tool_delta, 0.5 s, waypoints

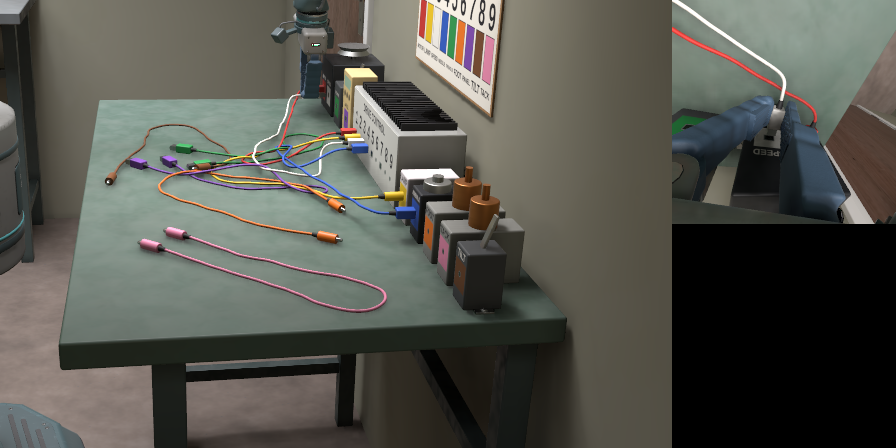R -39 475 1981, -2 99 16, -19 -16 97, 15. Base. Camera 520, 1 36 93, 100 -4 0

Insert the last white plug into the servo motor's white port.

R486500500500500500485 B500500500
